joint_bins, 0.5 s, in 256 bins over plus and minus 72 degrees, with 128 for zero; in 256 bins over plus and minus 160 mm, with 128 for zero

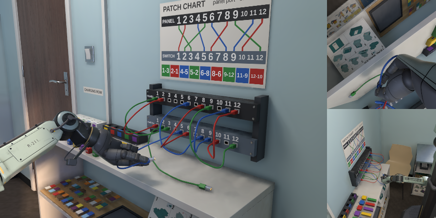R joints -90 -8 112 -42 -60 -71, 260 460 70, 95 28 -15, -31 71 -64, 0, tips 19 42 150, 22 66 151, 8 54 76, -13 51 67. Torso joints 644. Base. Camera 698 -254 411, -45 87 -20, 89 45 0

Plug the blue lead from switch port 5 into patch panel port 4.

120 139 141 143 96 68 0 128 128 128 128 128 128 128 128 128 128 128 128 128 128 128 128
